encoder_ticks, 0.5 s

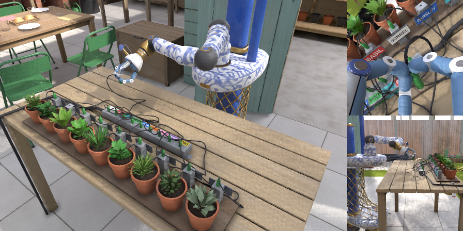R joints -27 92 -85 131 -23 -91 -124, 547 -250 173, 87 -19 -46, -50 -41 -76, 2, tips 0 -3 133, 11 7 132, -9 5 132. Torso joints 560. Base. Camera 1244 618 736, -64 -50 -58, -60 80 -1
1743,3097,1077,3544,1788,1009,642,2,0,-3,133,11,7,132,-9,5,132,560,0,0,2048

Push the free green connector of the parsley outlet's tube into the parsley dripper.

1744,3097,1077,3543,1788,1009,642,0,0,0,131,8,5,131,-7,3,131,560,13,-16,2048
